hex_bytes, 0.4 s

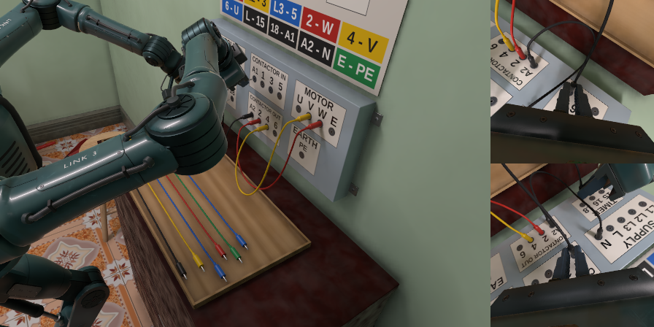R 9 365 802, 39 66 64, -49 -44 75, 11. L -54 472 897, 75 66 9, -48 45 75, 11. Base. Camera 1465, 3 62 79, 100 -5 0

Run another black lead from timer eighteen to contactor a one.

7B580084B800800800FFF7AB802853800800800FFF800800800
